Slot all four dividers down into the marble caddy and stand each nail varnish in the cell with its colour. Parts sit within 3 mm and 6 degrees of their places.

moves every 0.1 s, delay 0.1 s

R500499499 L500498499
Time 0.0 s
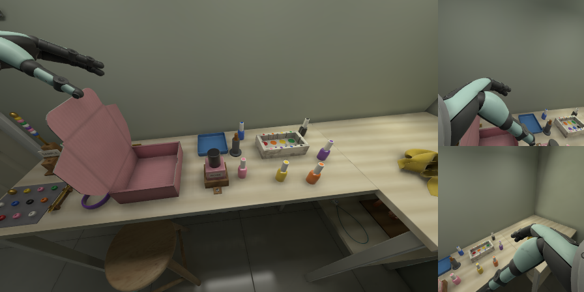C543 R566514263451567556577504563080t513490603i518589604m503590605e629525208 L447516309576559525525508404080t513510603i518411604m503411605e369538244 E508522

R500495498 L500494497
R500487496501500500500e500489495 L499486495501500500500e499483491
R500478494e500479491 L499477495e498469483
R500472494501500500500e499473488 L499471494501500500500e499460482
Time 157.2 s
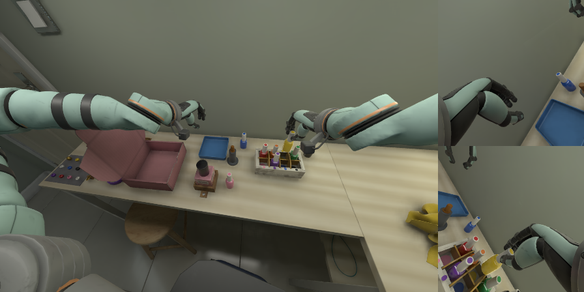C549 R547582327496597523484477596010t513528604i518550606m503552605e600506252 L476577345516594530457534416020t513477605i518444606m503445605e389526291 E519536

R500503498
hold
hold
hold
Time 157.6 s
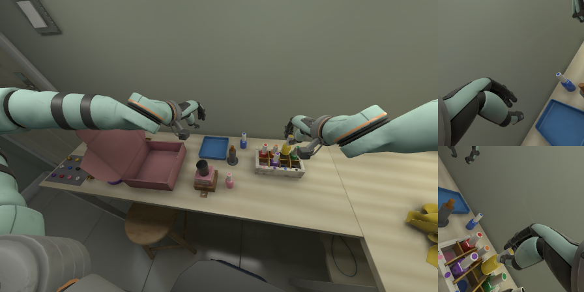C549 R547584327496597523484476596010t513528605i518550606m503551605e600507253 L477577345516594530457534416020t513477605i518444606m503445605e389526292 E519536

hold
hold
hold
R501501498502500500500
R501503498504500500500
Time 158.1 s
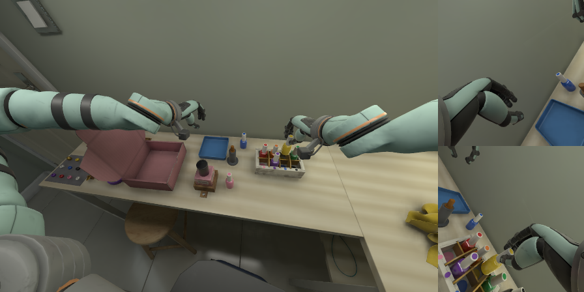C549 R547584327496597524484476596010t513528605i518550606m503551605e601508253 L477577345516594530457534416020t513477605i518444606m503445605e390526292 E519536

R501504499504500500500
R500505499503500500500
R500507498
R500510498
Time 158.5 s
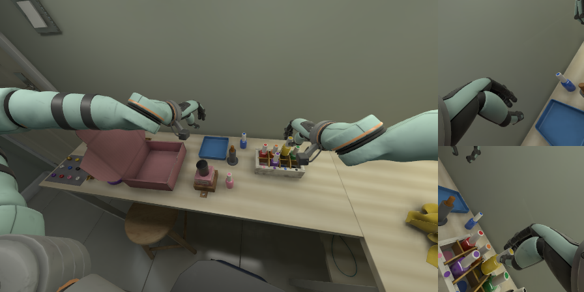C549 R547587327497596528484472594010t513528605i518550606m503551605e603512254 L476577345516594530457534416020t513477605i518444606m503445605e389526292 E519536

R500514499
R500515499
R501513499e500510506
R501510499e499506505
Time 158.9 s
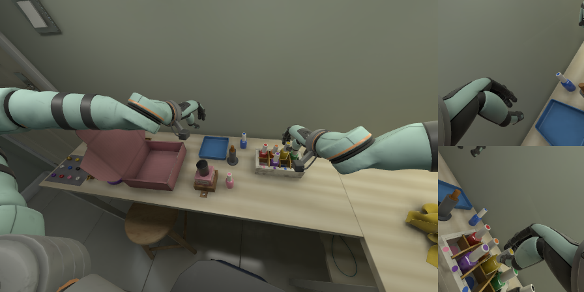C549 R547594327496596528484471594010t513528605i518550606m503551605e604518256 L476577345516594530457534416020t513477605i518444606m503445605e389526292 E519536

Re500506503
R500500498
hold
hold
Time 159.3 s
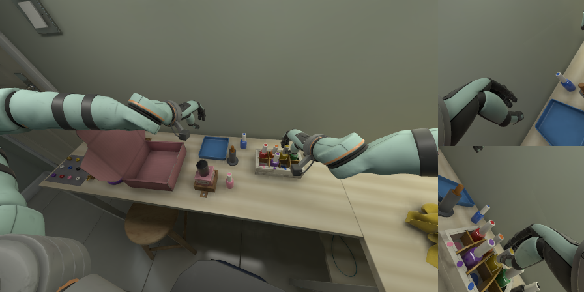C549 R547596327497596529484471594010t513528604i518550606m503551605e604519257 L477577345516594530457534416020t513477605i518444606m503445605e390526292 E519536

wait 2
Rt500503499
Rt500501500i500499500m500499500
Rt500499500i500501500m500501500
Rt500499500i500502500m500502500
Rt500498500i500502500m500502500
Rt500497500i500503500m500503500
Rt500496500i500504500m500504500
Rm500502500
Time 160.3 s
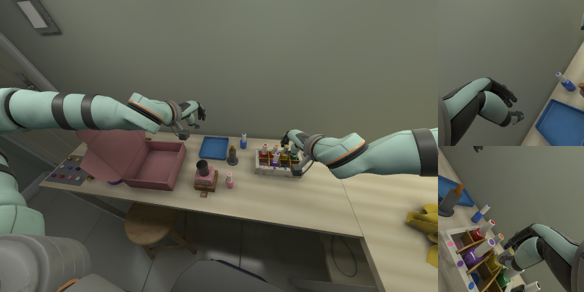C549 R547596327497596528484471594016t513525605i518554606m503555605e604519257 L477577345516594530457534416020t513477605i518444606m503445605e389526292 E519536

hold
hold
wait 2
R500490499
R500480498
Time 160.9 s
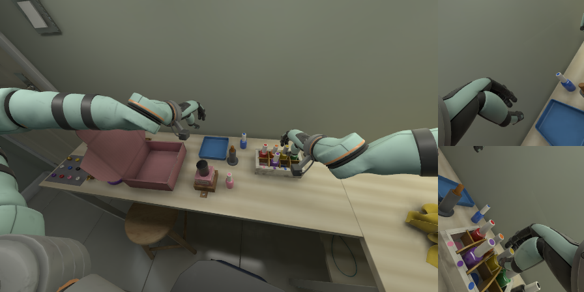C549 R547596327497596528484471594020t513523605i518556606m503556605e604518256 L477577345516594530457534416020t513477605i518444606m503445605e389526292 E519536

R498474497e495480493
R493472496501499500500e492478494
R481478490
R468486485500498500500
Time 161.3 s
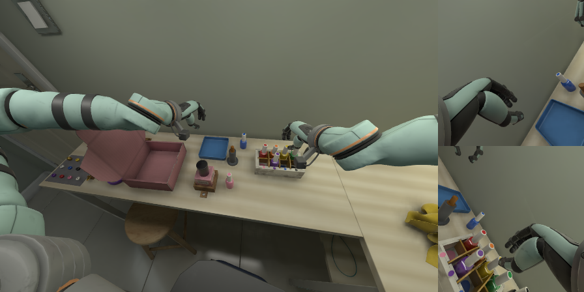C549 R546586327496596529483471594020t513523605i518556606m503556605e602511254 L477578345516594530457534416020t513477605i518444606m503445605e389526292 E519536

R459495481501497501500
R455502479501497501500
R453506478501497501500e471502523
R453507477501496501500e468503523
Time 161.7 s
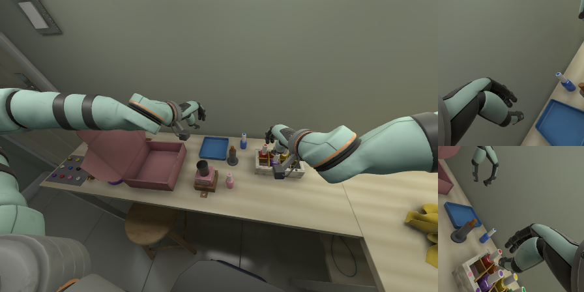C549 R529584319495595530480470593020t513523605i518556606m503556605e594509259 L477578345516594530457534416020t513477605i518444606m503445605e390526292 E519536

R454507478502496501500e467505522
R458507480502497501500
R465509483501498501500
R473508486500498501500
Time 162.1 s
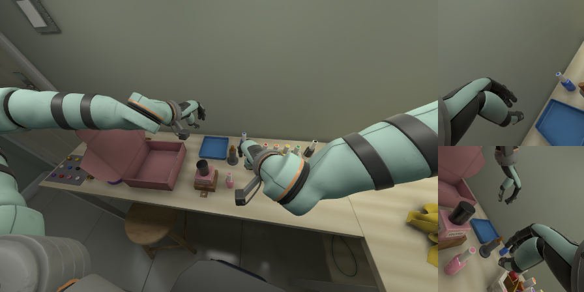C549 R507587309492594532475467591020t513523605i518556606m503556605e575511270 L477577345516594530457534416020t513477605i518444606m503445605e390526291 E519536

R483508490
R490506494501499500500
hold
R499499498
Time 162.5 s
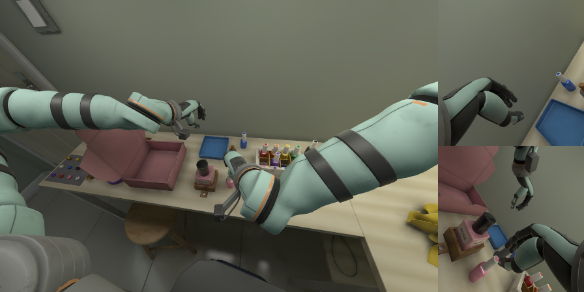C549 R500591305491594532474467591020t513523605i518556606m503556605e570514273 L477577345516594530457534416020t513477605i518444606m503445605e390526292 E519536

hold
hold
R501499499
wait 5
R500505499
